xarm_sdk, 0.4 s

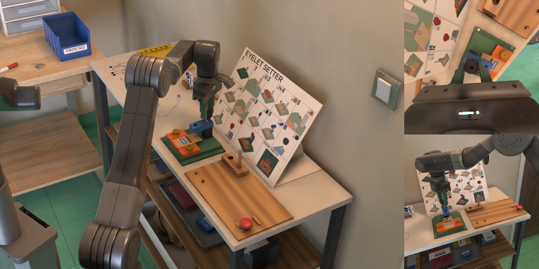R 701 205 119, 0 0 -100, -99 -12 0, 32. Base. Camera -493 -709 1136, 63 50 -59, 62 -79 0
arm.set_servo_cartesian([701.2, 204.6, 119.3, 179.8, -0.2, -83.3])
arm.set_gripper_position(251)
base.move(0.0, 0.0, 0.0)

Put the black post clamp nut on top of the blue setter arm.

arm.set_servo_cartesian([701.3, 204.7, 108.8, 179.8, -0.2, -83.3])
arm.set_gripper_position(164)
base.move(-0.1, -0.1, 0.0)
